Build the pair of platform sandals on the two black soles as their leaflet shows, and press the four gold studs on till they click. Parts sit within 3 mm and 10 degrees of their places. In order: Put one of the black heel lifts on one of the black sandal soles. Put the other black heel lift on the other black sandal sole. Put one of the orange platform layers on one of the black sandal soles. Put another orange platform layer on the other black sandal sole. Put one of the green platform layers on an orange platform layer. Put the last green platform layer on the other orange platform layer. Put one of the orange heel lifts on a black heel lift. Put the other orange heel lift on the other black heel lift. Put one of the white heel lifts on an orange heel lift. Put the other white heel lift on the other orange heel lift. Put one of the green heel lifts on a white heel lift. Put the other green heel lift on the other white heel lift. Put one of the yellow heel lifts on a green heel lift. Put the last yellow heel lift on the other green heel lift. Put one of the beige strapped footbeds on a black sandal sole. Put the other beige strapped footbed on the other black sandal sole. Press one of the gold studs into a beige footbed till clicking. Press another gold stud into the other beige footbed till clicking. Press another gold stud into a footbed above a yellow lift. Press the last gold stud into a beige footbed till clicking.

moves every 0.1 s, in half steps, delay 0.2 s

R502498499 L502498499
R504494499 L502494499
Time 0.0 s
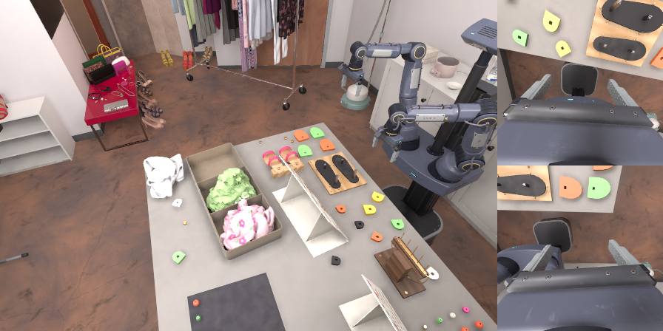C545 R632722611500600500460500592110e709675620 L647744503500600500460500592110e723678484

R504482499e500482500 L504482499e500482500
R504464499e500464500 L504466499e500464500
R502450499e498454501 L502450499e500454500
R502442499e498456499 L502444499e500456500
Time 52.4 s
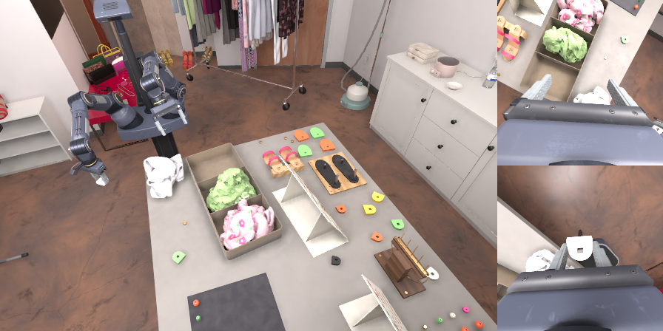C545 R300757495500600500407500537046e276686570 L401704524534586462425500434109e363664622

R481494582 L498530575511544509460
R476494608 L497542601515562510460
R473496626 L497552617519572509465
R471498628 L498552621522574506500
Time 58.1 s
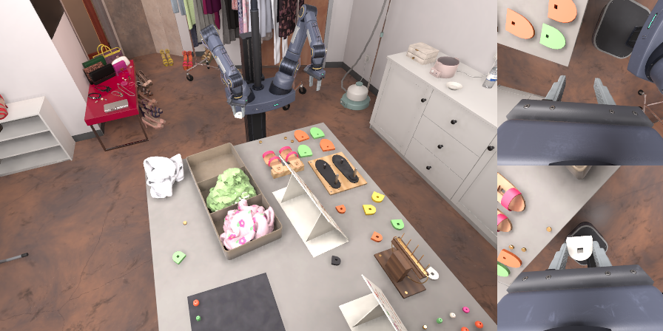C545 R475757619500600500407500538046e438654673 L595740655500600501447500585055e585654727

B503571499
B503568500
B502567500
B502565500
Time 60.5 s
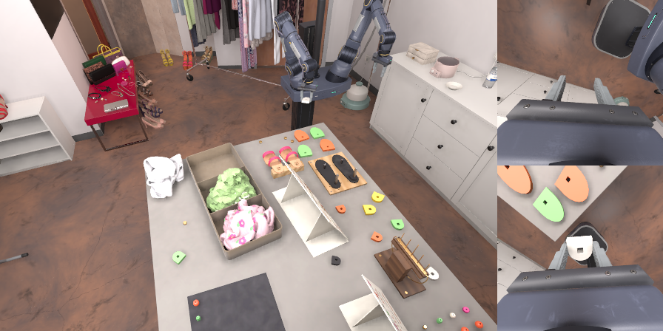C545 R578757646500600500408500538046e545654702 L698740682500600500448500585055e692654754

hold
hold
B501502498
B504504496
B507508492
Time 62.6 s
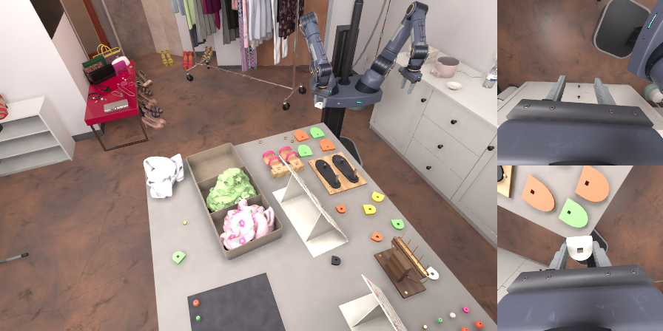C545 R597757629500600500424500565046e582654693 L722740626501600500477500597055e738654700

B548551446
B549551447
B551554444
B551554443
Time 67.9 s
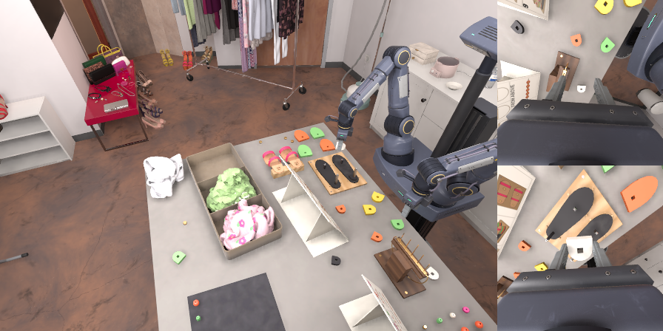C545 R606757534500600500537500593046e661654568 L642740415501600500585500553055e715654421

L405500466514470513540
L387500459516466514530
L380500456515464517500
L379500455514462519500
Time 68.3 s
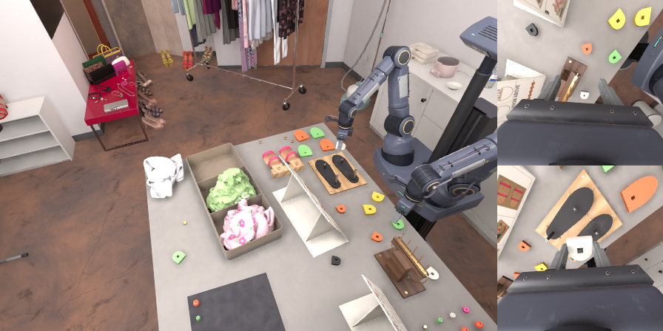C545 R606757534500600500537500593046e661654568 L632740411496600505578500563073e703652424

L379500455514462521500
L379500453512462522500
L384504455510464522500e418538489
L389518458508466523500
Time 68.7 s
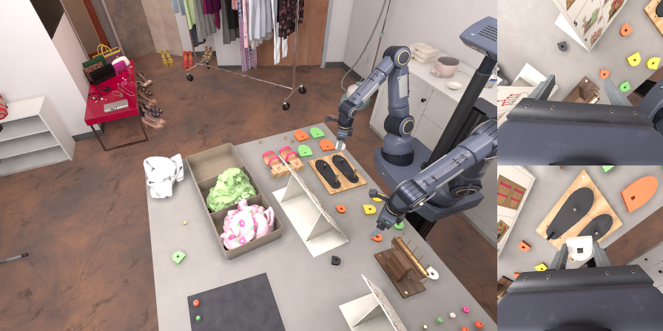C545 R606757534500600500537500593046e661654568 L603740401480597514556499583096e681657425

L402538463507470519500
L430564474506478513500
L461584486503488510500
L485594498500494506500
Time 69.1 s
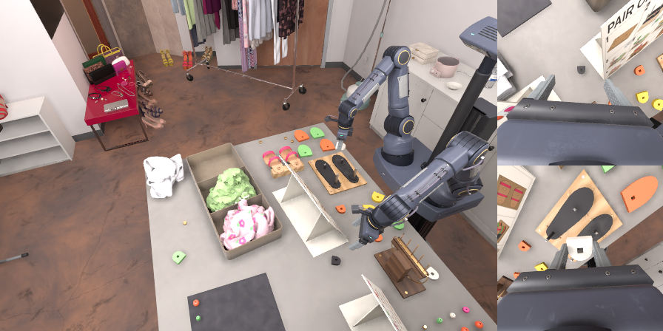C545 R606757534500600500537500593046e661654568 L580745392464592514535500594096e665666422

L497594503
L502598506
L501598504e467540484
L503592503e467542484
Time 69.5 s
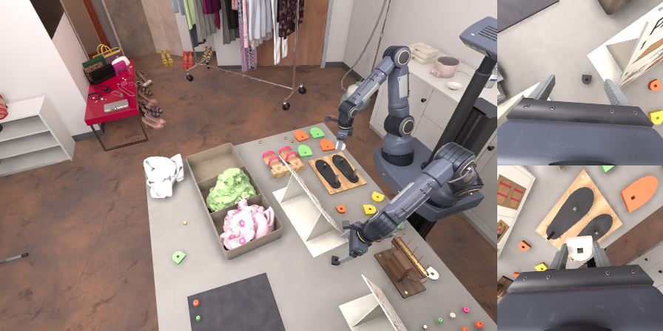C545 R606757534500600500537500593046e662654568 L574761391460591512529500596096e657673418

L501580504e472540483
L501558502e479530485
L502536501e487520491
L502516501
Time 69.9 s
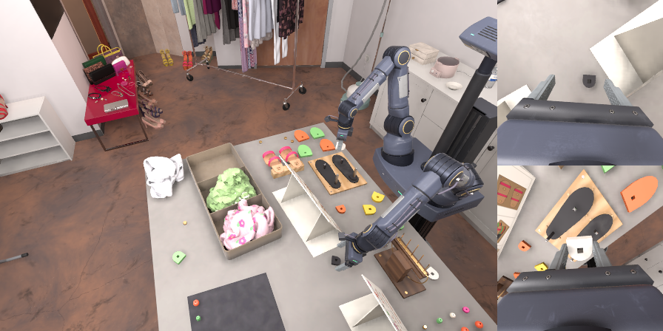C545 R606757534500600500537500593046e662654568 L574782391460591512529500596096e651681415

hold
hold
hold
hold
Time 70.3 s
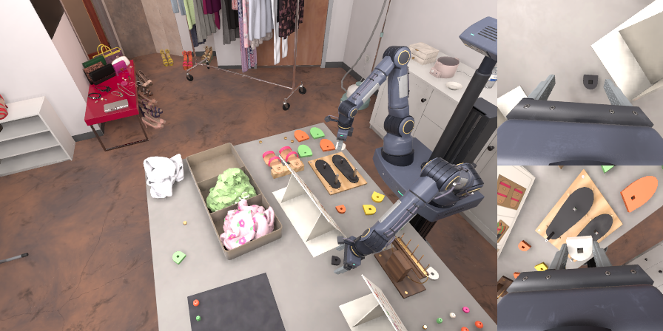C545 R606757534500600500537500593046e662654568 L574789392460591512529500596096e649684414

hold
hold
L500498500
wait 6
L501510504
L502526508500498500500
L503542510
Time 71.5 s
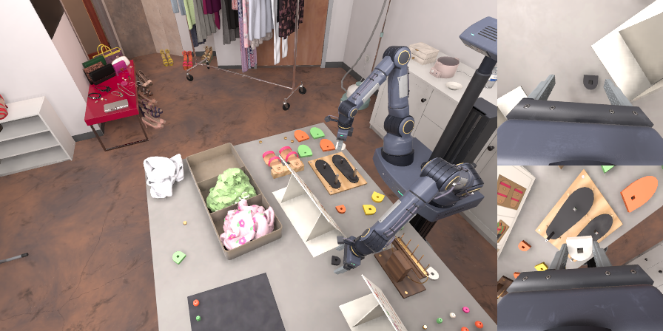C545 R606757534500600500537500593046e662654568 L574789392460591512529500596096e649684414

L501546512501498502500
L500546508501498502500
L501540504
L502530501
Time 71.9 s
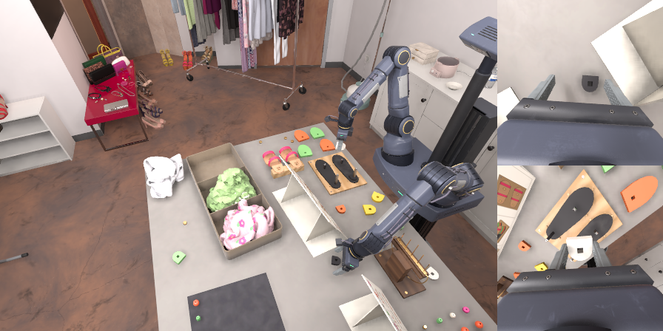C545 R606757534500600500537500593046e662654568 L574796393459591512528500596096e647688412

L502518501500500500460
L502508501500500500460
L502502499500500500460
hold
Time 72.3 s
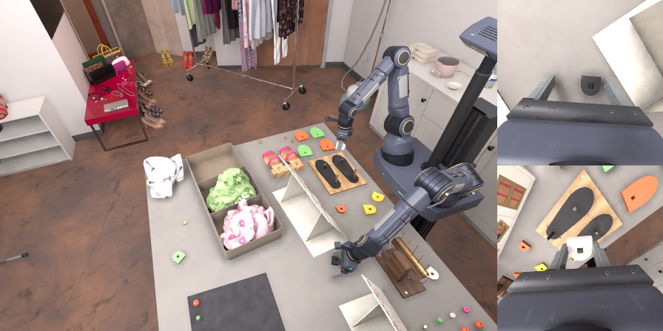C545 R606757534500600500537500593046e662654568 L574803394459590512527500596096e645692410

hold
L501498502500500500460
L501498502500500500460
L502498501500500500460
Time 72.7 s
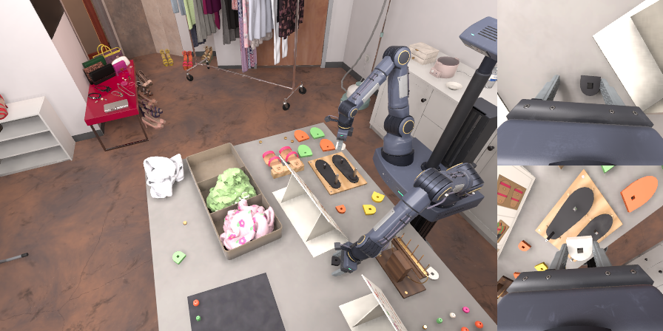C545 R606757534500600500537500593046e662654568 L574804394459591512527500596071e645692410

L502498499500500500460
L502498499500500500490
L502496499500500500490
L502480499500500500490
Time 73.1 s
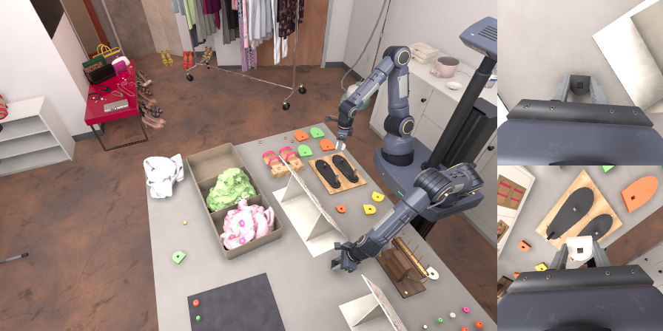C545 R606757534500600500537500593046e662654568 L574804394459591512527500596037e645692410

L503460497
L505430495
L505408495e524448527
L503390495e528442534
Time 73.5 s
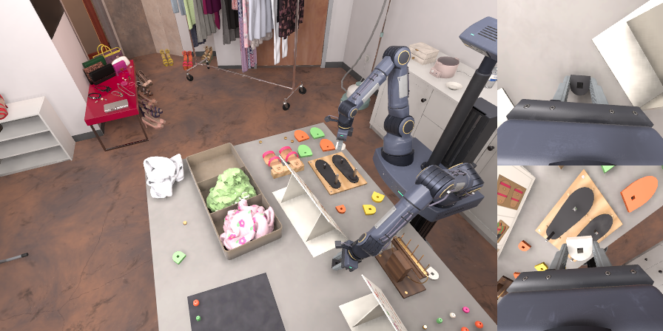C545 R606757534500600500537500593046e662654568 L574798393459591512527500596037e646690411

L503380497e534442532
L505372495e539446529
L505372495e539454527
L503372495
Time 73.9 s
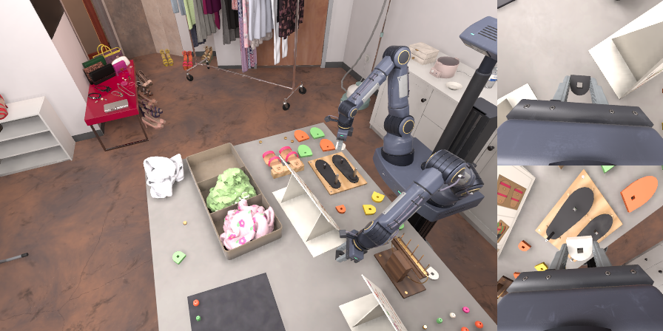C545 R606757534500600500537500593046e661654568 L574775392459591512527500596037e653678417

L507378494500504500500
L532396481500520500500
L561418464500540500500
L588448451500558500500
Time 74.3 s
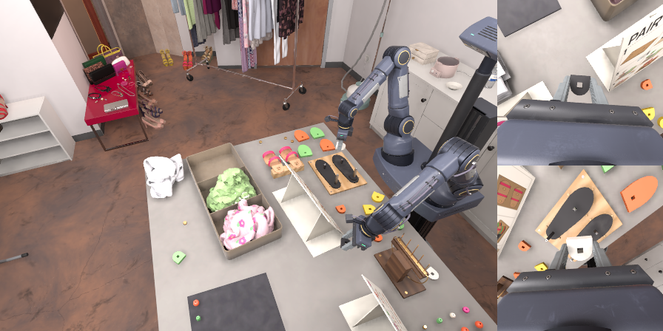C545 R606757535500600500537500593046e662654568 L576749391460591513530500595037e661669421

L603478444500570500500
L611490442502576499500
L611494442502576499500
L600494447500566500500e508520460
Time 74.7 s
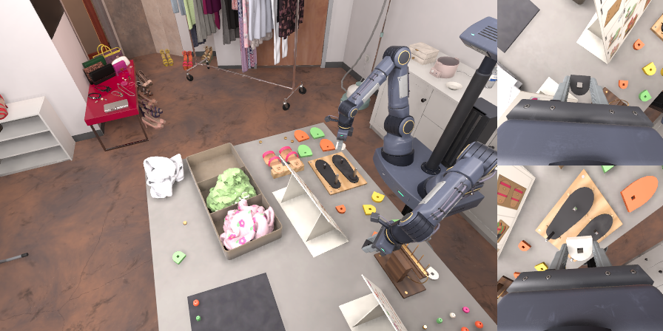C545 R606757534500600500537500593046e662654568 L594739380469591528568500574037e671666412

L583494456500556500500e502518470
L560496471500540500500
L538498481500526500500
L519498493500512500500
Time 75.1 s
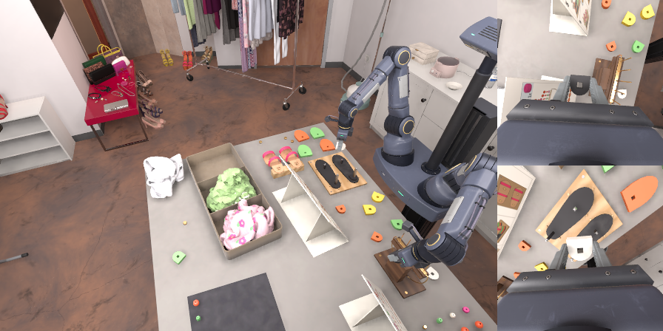C545 R606757534500600500537500593046e661654568 L614738369485591539593500536037e675670404

hold
hold
L502500501500500500500
hold
B499495500
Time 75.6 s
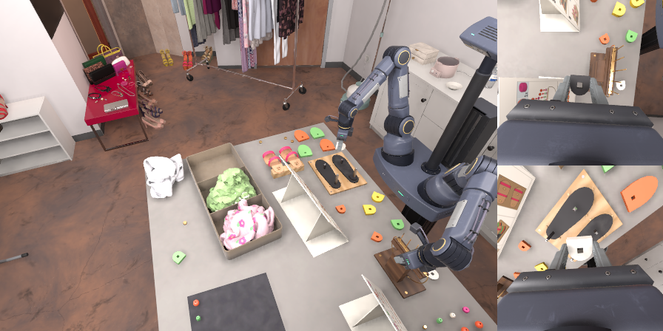C545 R606757534500600500537500593046e661654568 L617738367488590541596500529037e675671402

B496487500
B493477501
B490467501
B487458501
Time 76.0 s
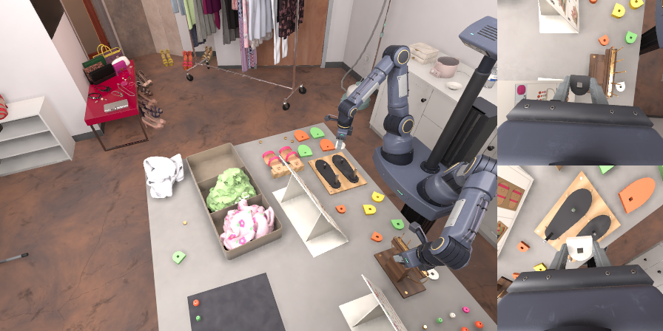C545 R606757536500600500537500593046e661654570 L617739369488590541596500529037e675671404

B485451501
B484445501
B482440501
B480436501
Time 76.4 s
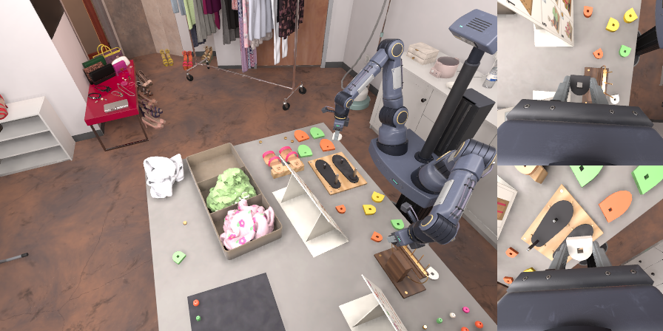C545 R606757557500600500537500593046e661654588 L617738390488590541596500529037e675671422

B480434501
B480434502
B480434502
B480434501
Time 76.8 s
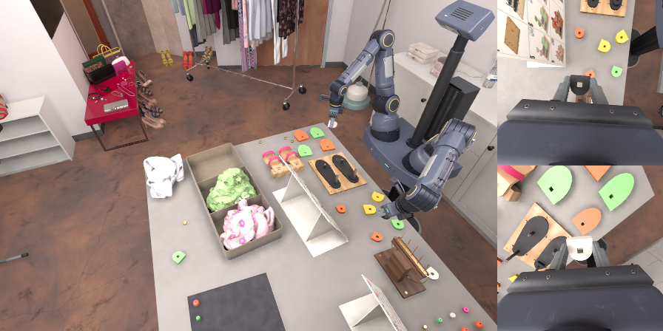C545 R605757585500600500537500593046e661654615 L618738418487590541596500529037e675671449

B482438501
B484444501
B485450501
B487458501
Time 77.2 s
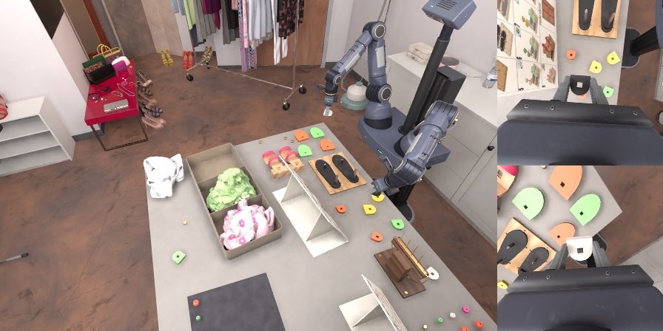C545 R605757613500600500536500593046e660654643 L618738446487591540595500530037e675671477

B490467501
B493476501
B495486500
hold
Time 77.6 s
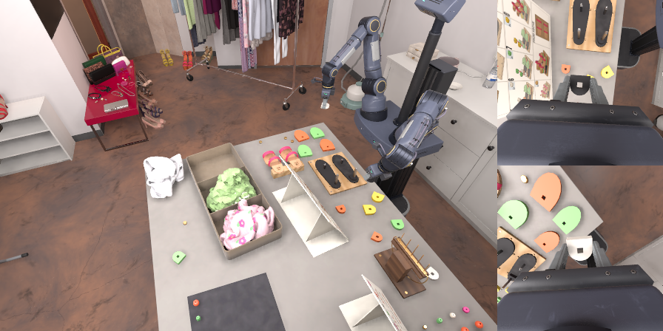C545 R604757630500600500536500593046e659654662 L618738463487591540595500530037e675671496

L503498497
hold
hold
hold
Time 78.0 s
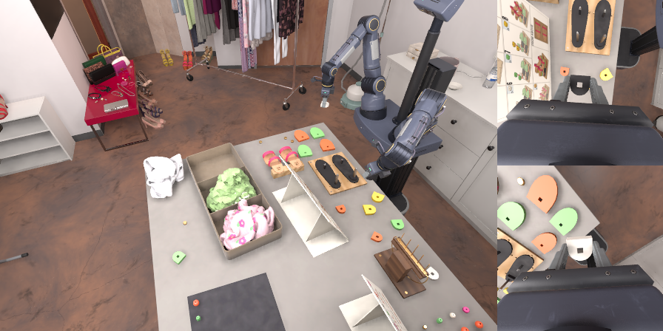C545 R604757632500600500536500593046e660654666 L618738465487590541595500530037e675671500

hold
hold
hold
B500495500
B501483500
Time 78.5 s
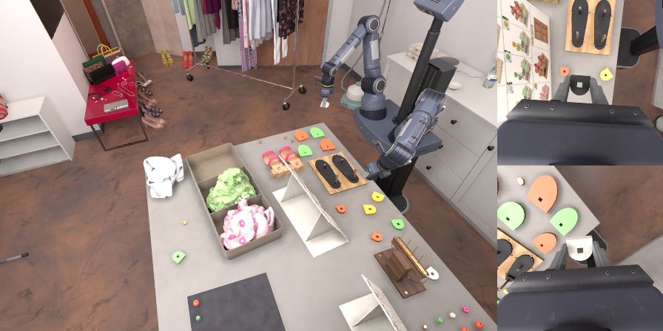C545 R604757632500600500536500593046e660654666 L618738465487590541595500530037e675671500

B502469500
B503456500
B504445500
B505441500
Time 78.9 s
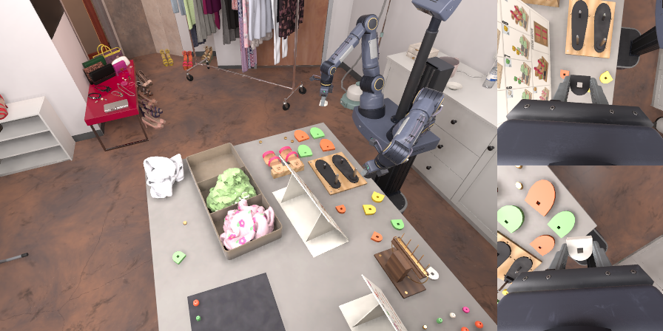C545 R602757637500600501536500593046e657654672 L616738470487590541595500530037e673671506

B505440499
B504445499
B503453500
B502464500
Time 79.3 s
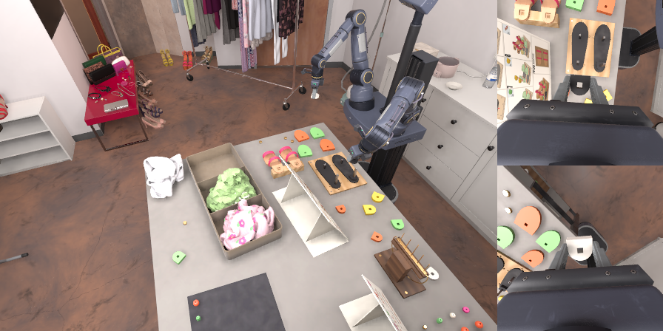C545 R593757661500600500536500593046e648654695 L606738494487591541595500530037e664671529

B502478500
hold
hold
hold
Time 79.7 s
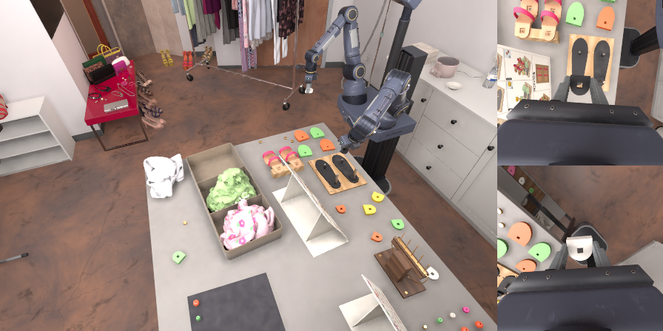C545 R587757675500600500536500593046e642654710 L600738508487591540595500530037e658671543

hold
hold
hold
hold
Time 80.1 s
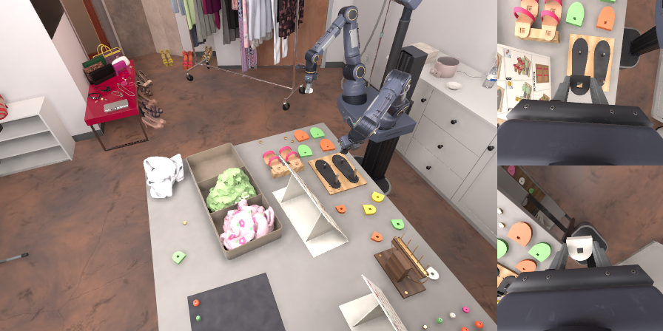C545 R587757675500600500536500593046e642654710 L600738508487590541595500530037e658671543

L502514501
L501532502
L501562502
L501586502
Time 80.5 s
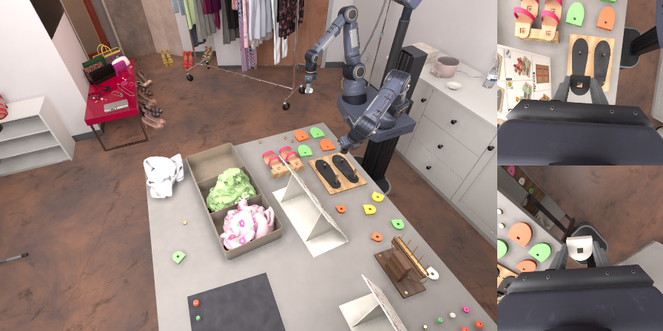C545 R587757675500600500536500593046e642654710 L600738508487590541595500530037e658671543

L501602504
L499602504
L501590504498500501500
L501576502
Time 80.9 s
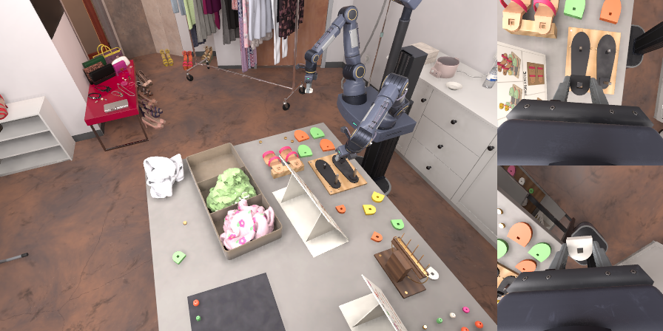C545 R587757675500600500536500593046e642654710 L600756509487590541595500530037e655675541

L501550502
L501530502
hold
L502502501
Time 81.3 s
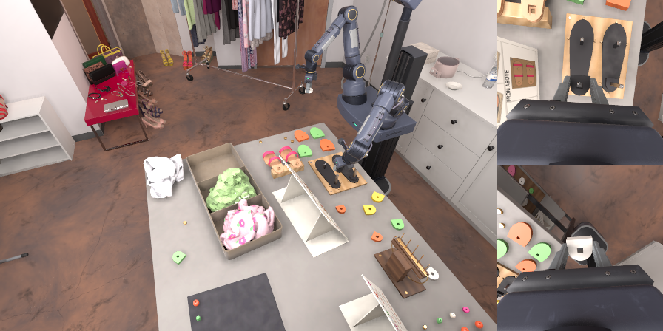C545 R587757675500600500536500593046e642654710 L600772509487591541595500530037e652681537

Le493500504
hold
hold
hold
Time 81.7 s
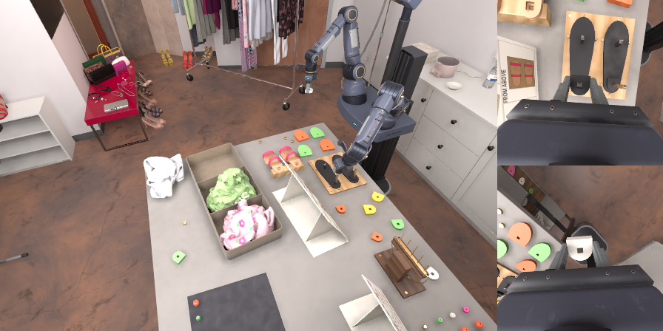C545 R587757675500600500536500593046e642654710 L600774509487591540595500530037e651681537

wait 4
L501498504
hold
hold
hold
L502510501500502500500
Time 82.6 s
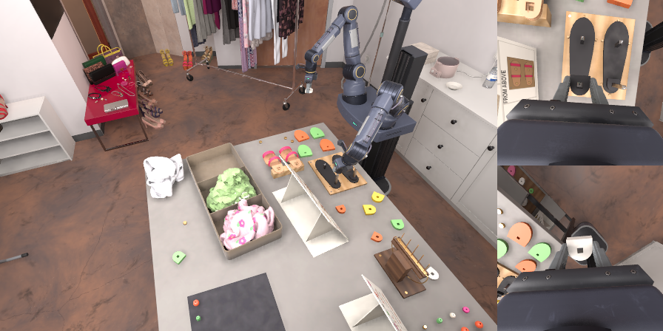C545 R587757675500600500536500593046e642654710 L600774509487591540595500530037e650681537

L501520502500504500500
L501524502
L501520502
L502520501
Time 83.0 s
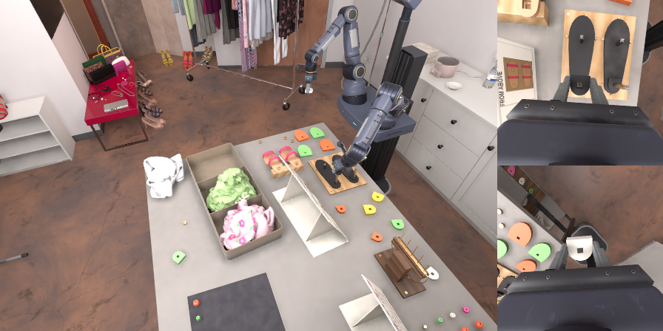C545 R587757675500600500536500593046e642654710 L599777509488591541596500528037e650682537

L502520501
L502532501
L501546504
L501552502
